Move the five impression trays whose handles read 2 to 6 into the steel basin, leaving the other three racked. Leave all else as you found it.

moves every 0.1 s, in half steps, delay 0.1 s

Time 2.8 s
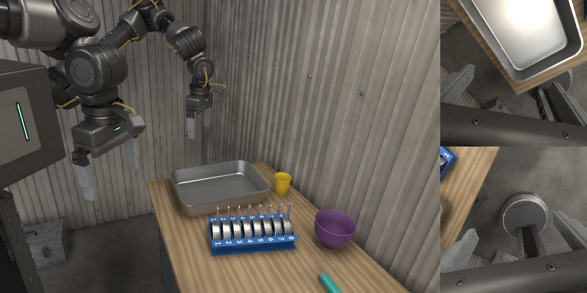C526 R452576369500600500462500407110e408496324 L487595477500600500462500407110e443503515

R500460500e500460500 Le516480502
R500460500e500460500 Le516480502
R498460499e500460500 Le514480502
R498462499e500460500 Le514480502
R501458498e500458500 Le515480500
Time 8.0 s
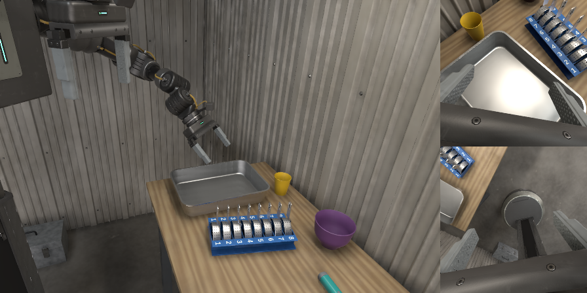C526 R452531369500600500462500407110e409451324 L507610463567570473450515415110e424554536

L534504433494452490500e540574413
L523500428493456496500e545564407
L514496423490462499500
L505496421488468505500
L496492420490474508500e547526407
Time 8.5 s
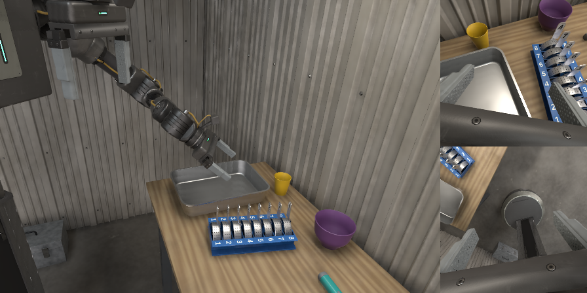C526 R452531369500600500462500407110e409451324 L515611443578563499488514402110e435573512

L488490420491478510500
L483490423491482512500
L482490427491486510500e539500423
L481490433493490511500e537496429
L480490441493492511500e531494438
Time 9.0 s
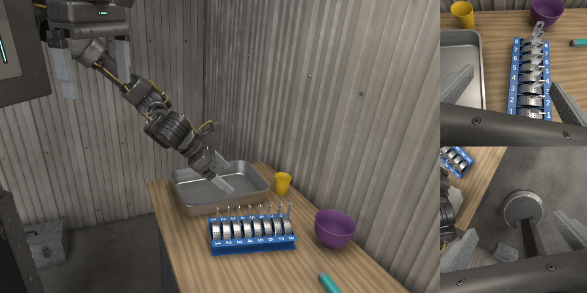C526 R452531369500600500462500407110e409451324 L512608422570571508507504400110e446577489

L480490449494494509500e524494448
L482492460496496507500e519492460
L485494469498498506500e513494468
L493494481e507496481
L496498491498500501500e503500490
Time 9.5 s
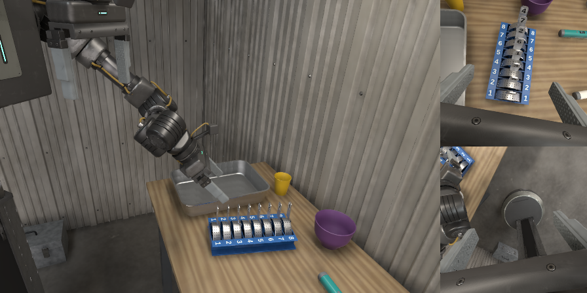C526 R452531369500600500462500407110e409451324 L507606409564576508511501401110e453575476

Le501500496
hold
hold
hold
L500540500502496501460
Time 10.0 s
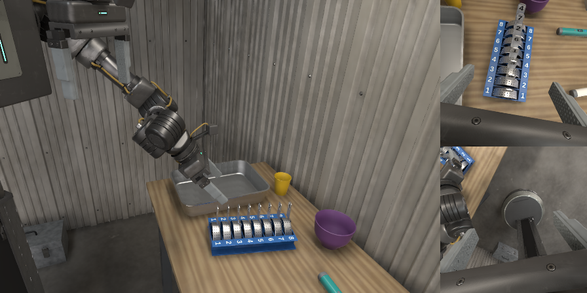C526 R452531369500600500462500407110e409451323 L507606408564577507511500401110e453575474

L498580499502494501460
L496584499500496500460
L498564499500498500460
L498538499500500500460
L498516499500500500460
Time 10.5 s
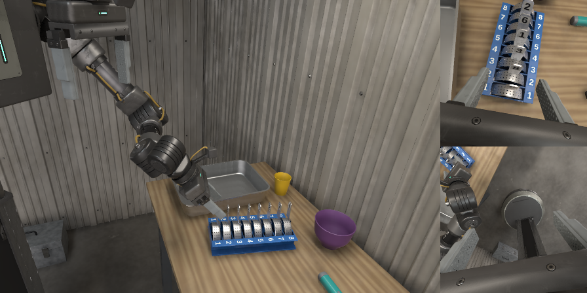C526 R452531369500600500462500407110e409451323 L507623408563577510515501401070e445582471

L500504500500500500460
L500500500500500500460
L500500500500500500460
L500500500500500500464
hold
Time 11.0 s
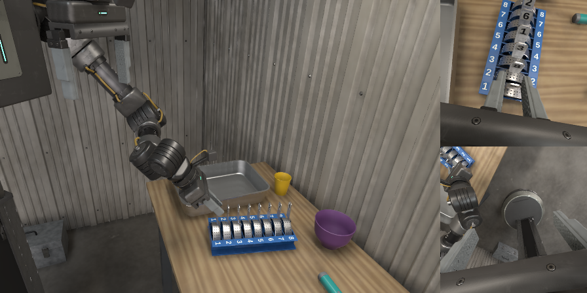C526 R452531369500600500462500407110e409451323 L507624408563577510515501401020e444583470

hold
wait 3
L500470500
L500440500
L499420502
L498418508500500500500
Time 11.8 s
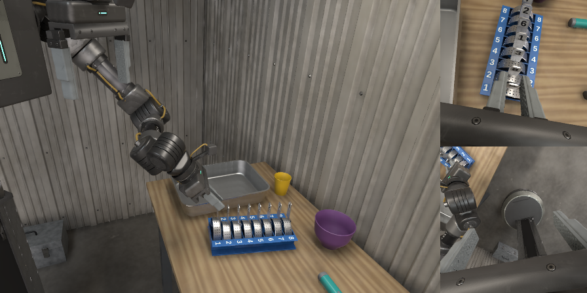C526 R452531369500600500462500407110e409451323 L507618408563577510514501401020e448580472

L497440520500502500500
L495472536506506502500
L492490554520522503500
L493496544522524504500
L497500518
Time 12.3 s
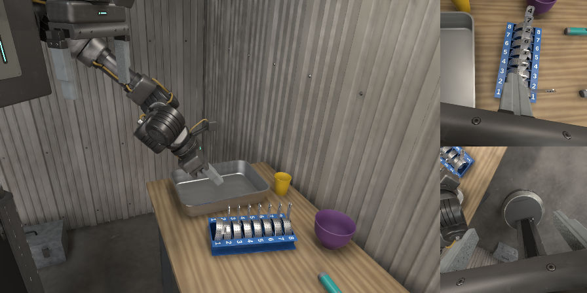C526 R452531368500600500462500407110e409451323 L506605415563577510506507400000e453573481

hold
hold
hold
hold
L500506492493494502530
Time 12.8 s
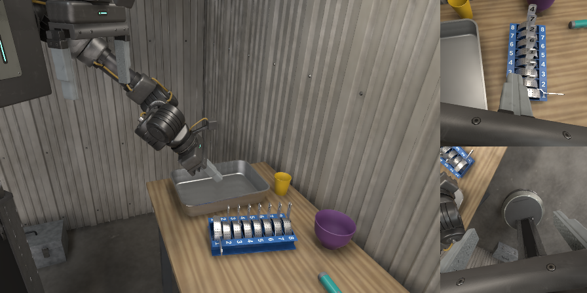C526 R452531368500600500462500407110e409451323 L505605418563577510502512401000e452573483

L502514478486484507500
L503526459469462515500
L507536444455440521500
L507544436449422528500
L506548431451412530500
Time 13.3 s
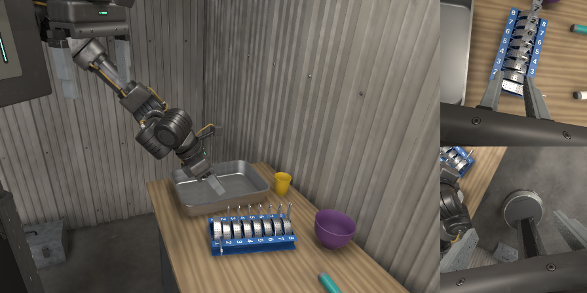C526 R452531369500600500462500407110e409451324 L506609412555583508522496402030e448580469

L507550434456408532500
L506550438462404533500
L506546446470402535500
L504540455479406534500
L500530467487422527500
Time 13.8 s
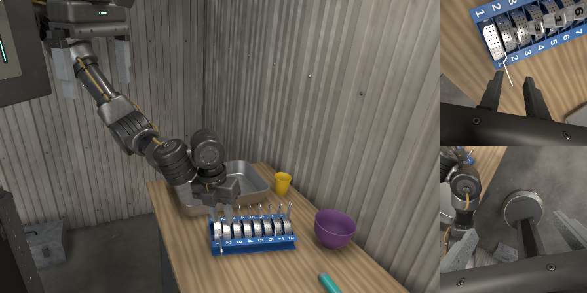C526 R452531369500600500462500407110e409451324 L508624393517599503593485468030e443579431

L499522479494444521500
L499510489497470512500
L499502496499490502500
hold
hold
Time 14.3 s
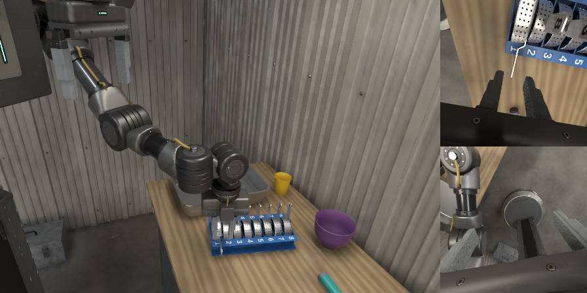C526 R452531369500600500462500407110e409451323 L508629388500600500599500511030e445568416

L500498500
hold
L499516502
L497542503499498502500
L495556503499498504500
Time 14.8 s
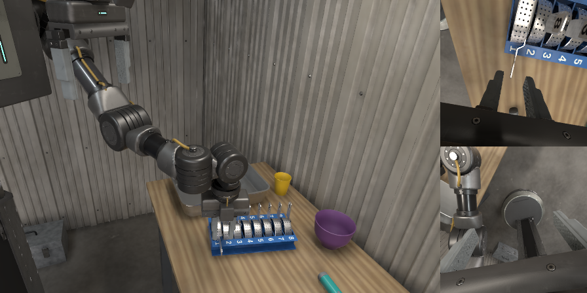C526 R452531369500600500462500407110e409451323 L508629388500600500599500511030e445568416

L496550501499498502500
L498534499
L500518500
L500506500500500500470
hold
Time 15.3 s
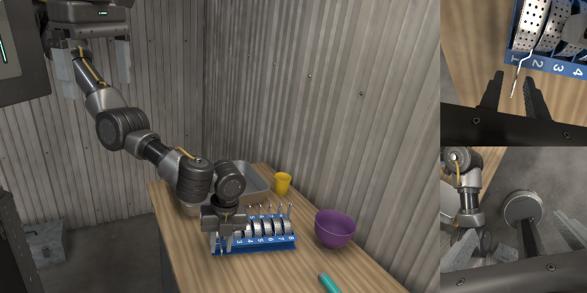C526 R452531369500600500462500407110e409451324 L507641388498600500599502512030e444568415

hold
hold
hold
hold
hold
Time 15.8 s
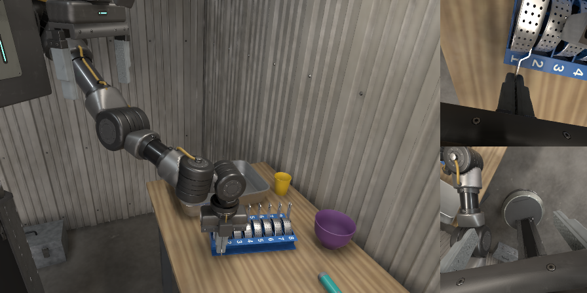C526 R452531369500600500462500407110e409451323 L507641388498600500599502512000e444568415

hold
L500470500
L499438502
L500410506
L498402514e531502546
L497420528500500500500e533516577
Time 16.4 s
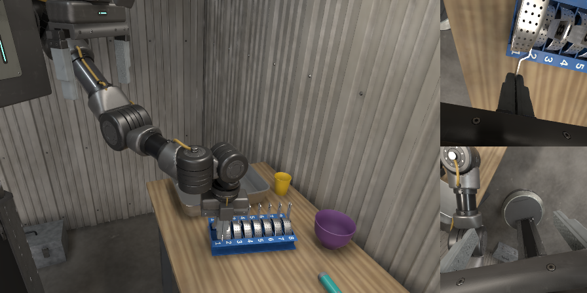C526 R452531369500600500462500407110e409451323 L508627389499600500599501513000e445568416

L492452547e522532595
L495478567500508500500e501546598
L499494581501520496500e482552592
L506498593503544488500e470552589
L514498603507570481500
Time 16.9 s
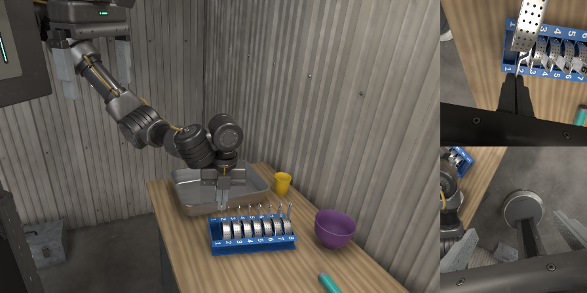C526 R453531369500600500462500407110e409451323 L507618405502600500600498501000e448577440

L520500611515590475500
L526500612520600472500
L531500616526602474500
L535498619534602474500
L536498615542600476500
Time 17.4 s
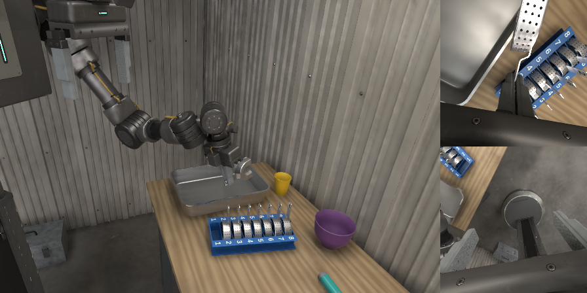C526 R452531369500600500462500407110e409451323 L514618436528596504562485423000e436589463

L537500611548598475500
L537504603552594476500
L536510597558592478500
L535518588563588480500
L533524577567584481500
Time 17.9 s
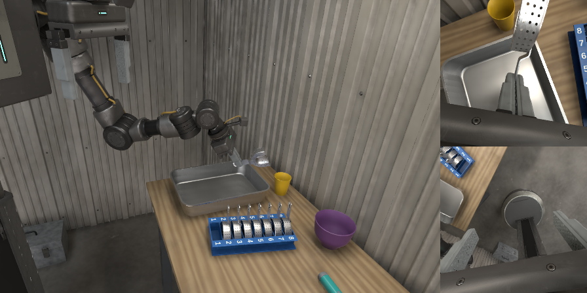C526 R452531369500600500462500407110e409451323 L524619464555583510478526406000e423596472

L530528566573580482500
L525528552574574485500
L517526538561556487500
L512520524544538491500
L506510510524520494500
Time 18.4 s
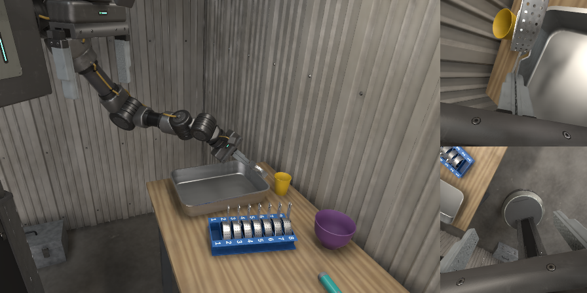C526 R452531369500600500462500407110e409451323 L531626479574566515441574467000e419589499

L502502501509508498500
hold
hold
L500530500
L500558500
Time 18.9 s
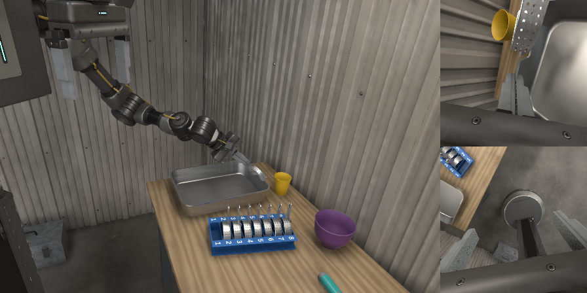C526 R452531369500600500462500407110e409451323 L532627480576563515440577477000e419587504

L498570499
L500566500
L501552498
L498536499
L498522501
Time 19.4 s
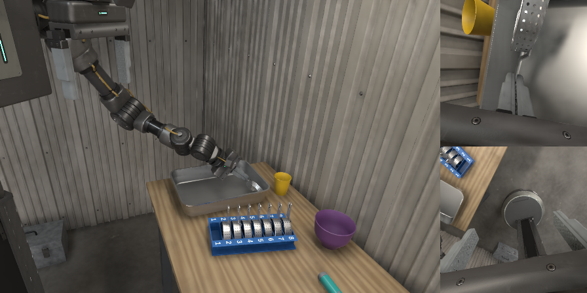C526 R452531369500600500462500407110e409451323 L532643479576564515440577477000e420589499

L498514499500500500528
hold
hold
hold
L498500499
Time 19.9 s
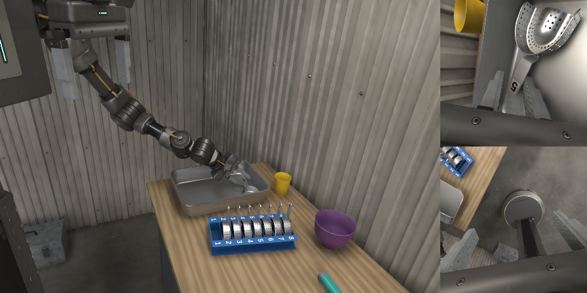C526 R452531369500600500462500407110e409451323 L532646479576564515440577477028e420590498

L490498497
L481496493
L472492488
L468480487500498500508
L480460490
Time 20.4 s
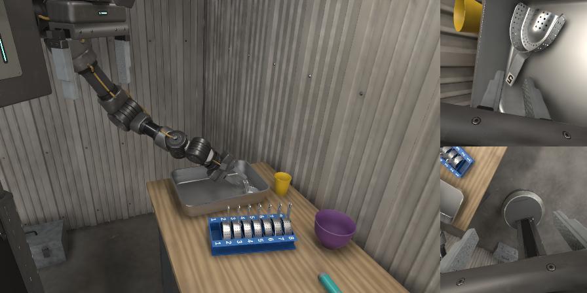C526 R452531369500600500462500407110e409451323 L527645478576564515440577476028e417590499

L494436492498498499500
L502412484490494499500e498498506
L507394467478482498500e505508481
L507392444455464498500
L504404422435446497500
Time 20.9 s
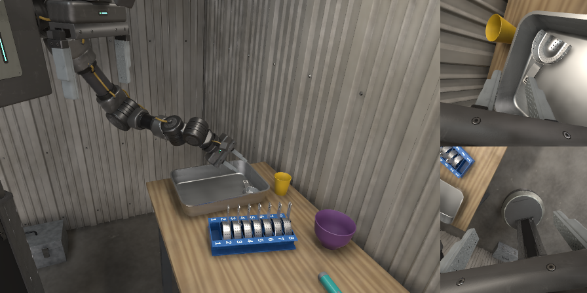C526 R452531369500600500462500407110e409451323 L526623472575565515444573461036e415590500

L499438402424432498500
L495470385421426500500
L491492371423426500500
L485502368429430502500
L486506366446444502500
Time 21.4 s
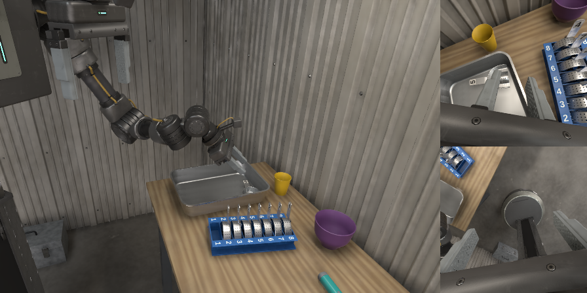C526 R452531369500600500462500407110e409451324 L524612443567574511491522403036e427593478

L488504366467464501500
L492502376485482500500
L495502395496494501500
L497502439
L497500479
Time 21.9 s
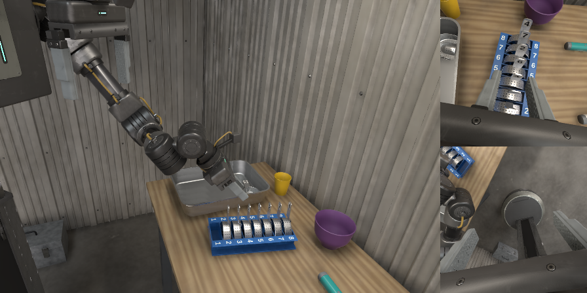C526 R452531368500600500462500407110e409451324 L522613411564576510515500401036e443585459

hold
hold
hold
hold
hold
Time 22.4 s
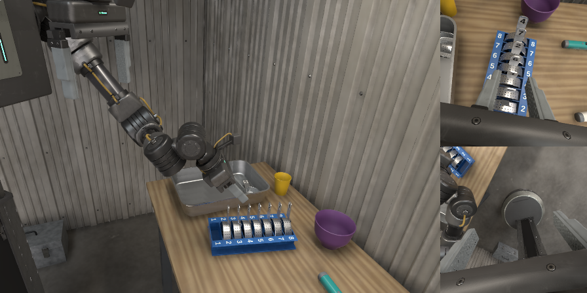C526 R452531369500600500462500407110e409451324 L522613410564577509515500401036e443584457

L499500498
hold
L500500500
hold
hold
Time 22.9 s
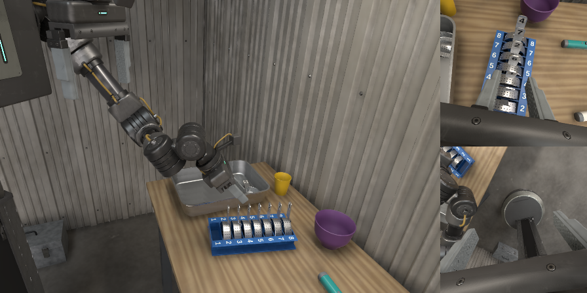C526 R452531369500600500462500407110e409451323 L522613410564577509515500401036e443584457

L500526500
L499550502
L498552501
L498538499
L498524499
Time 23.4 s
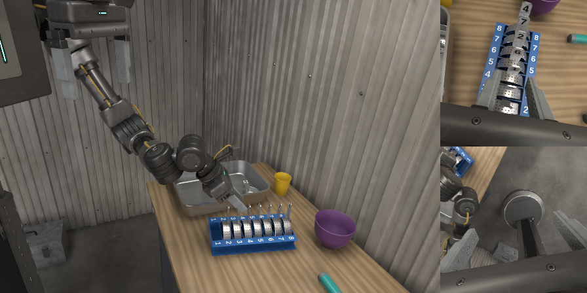C526 R452531369500600500462500407110e409451323 L522622410563577510515500401036e436589453

L500510500500500500464
hold
L500500500
hold
hold
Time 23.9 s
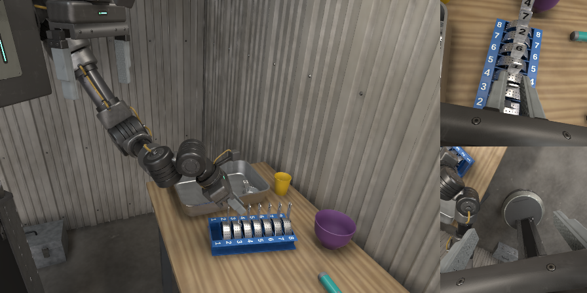C526 R452531369500600500462500407110e409451324 L522624410563577510515500401019e434590452

hold
hold
L500500500
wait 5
L499500502
hold
hold
hold
L500470500
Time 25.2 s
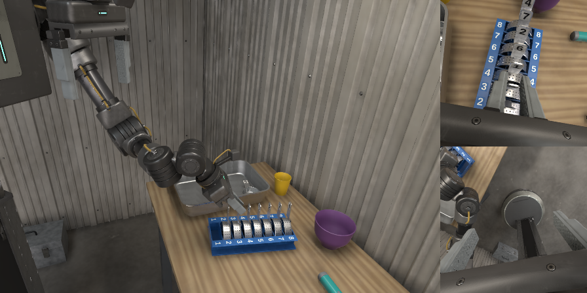C526 R452531369500600500462500407110e409451323 L522624410564577509515500401019e434590452

L500438500
L501418502500502500500
L500418508506506502500
L497440528519522505500e560450570
L493470550537540508500
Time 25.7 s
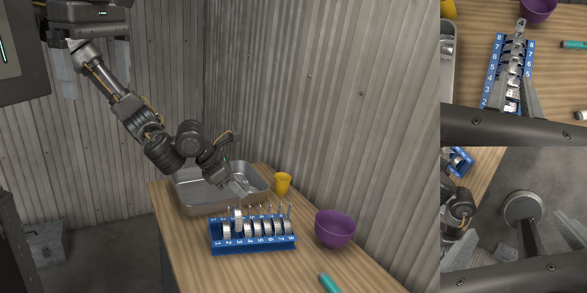C526 R452531369500600500462500407110e409451323 L522609411564576509513502401019e447581459

L487490573555562510500
L484496591567576514500
L481504603570580517500
L480512613572582517500
L477522618574582518500
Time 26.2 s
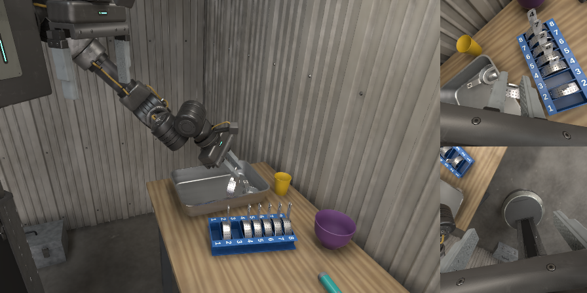C526 R452531369500600500462500407110e409451323 L519605431562577513456547424019e444580483

L475532619574584518500
L474540615572584519500
L473546609571582521500
L474546599571582521500
L475548586571582523500
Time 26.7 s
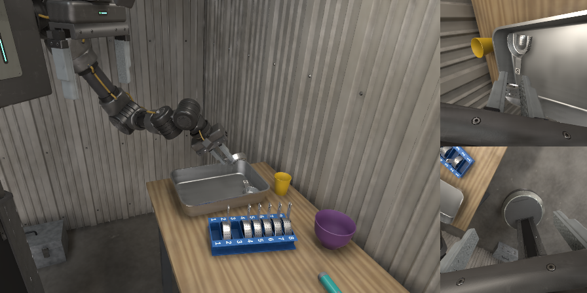C526 R452531369500600500462500407110e409451323 L512615463560578517420558517019e418592495

L477546571568580524500
L480540559564578523500
L485532542551564520500
L489524524535546516500e491488525
L495512511518524509500e497494510
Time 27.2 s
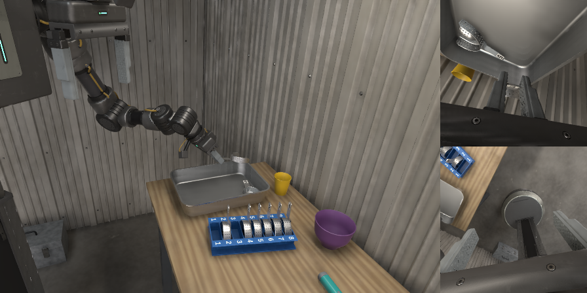C526 R452531369500600500462500407110e409451323 L506626481558579522454509588019e405592503

Le499498504
hold
hold
hold
hold
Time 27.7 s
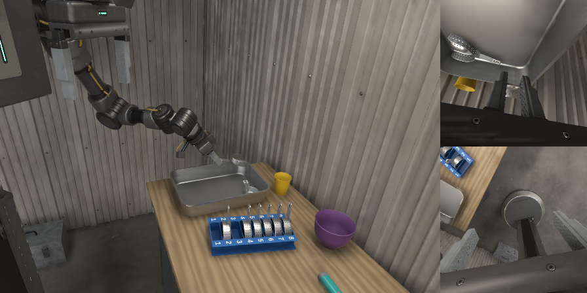C526 R452531369500600500462500407110e409451323 L506628482557579522464500593019e405591504

L499528498e502492515
L499558498e506486522
L499568502502500499500e507488519
L499566502e506494508
L498554499e506498502
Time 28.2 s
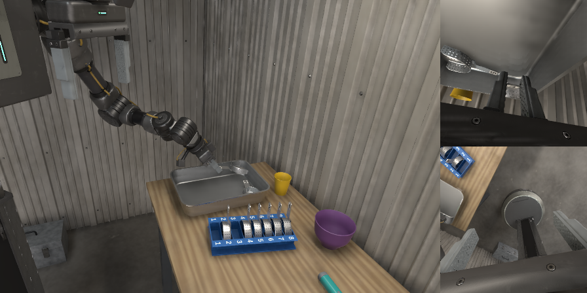C526 R452531369500600500462500407110e409451323 L506638482557579523463500593019e406589507

L498536499500500500517e504500499
L499522498
L501512498
hold
L498496499
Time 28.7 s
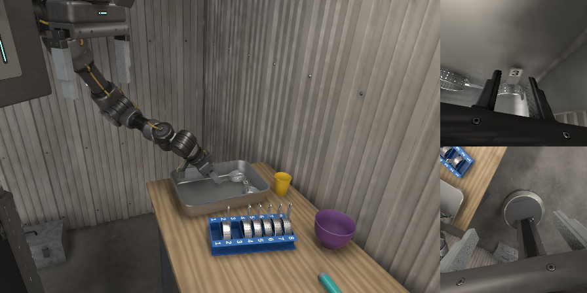C526 R452531369500600500462500407110e409451324 L506647482558579523463500593036e407589507

L498470499
L499440498498498499500
L502410484491488496500
L504392468479474492500
L509382451462454486500
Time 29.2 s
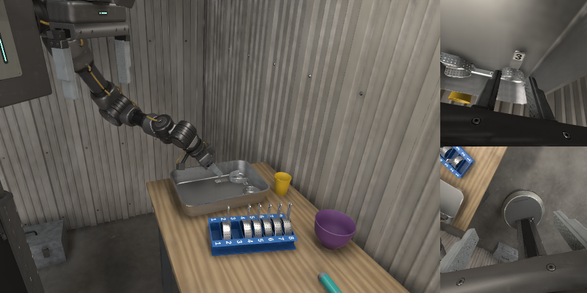C526 R452531369500600500462500407110e409451324 L505636481558579522460503592036e406589507

L511390435447434480500
L513410419438424477500
L518436410434420476500
L525468405431418478500
L534488402431418478500
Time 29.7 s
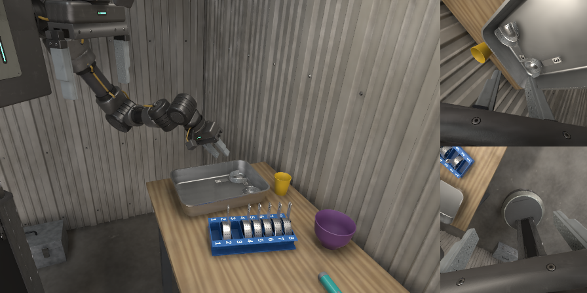C526 R452531368500600500462500407110e409451324 L508610462560578519423548542036e418590499

L542498395431418480500
L548500397431418480500
L552504398428420481500
L554506405428420481500
L552510412428420483500e527504381
